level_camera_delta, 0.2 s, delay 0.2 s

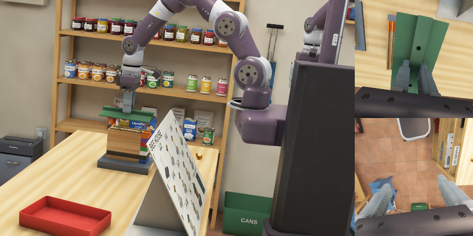R 505 254 1748, 0 100 0, -100 0 1, 94. L -134 379 1628, 0 100 0, -17 0 -98, 21. Base. Camera 611, 2 24 97, 99 -10 0

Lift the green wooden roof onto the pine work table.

R500500499500500500500 L482531394499500500491 B500500500
